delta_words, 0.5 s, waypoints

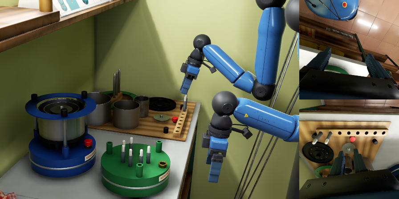R 181 558 1583, -26 96 -1, -1 -1 -100, 26. L 226 619 1021, -6 100 0, -8 0 -100, 94. Base. Camera 719, 2 36 93, 100 -5 0

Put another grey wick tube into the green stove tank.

R right 16 down 34 away 67 cw 2 tipright 3 L right 0 B500500500
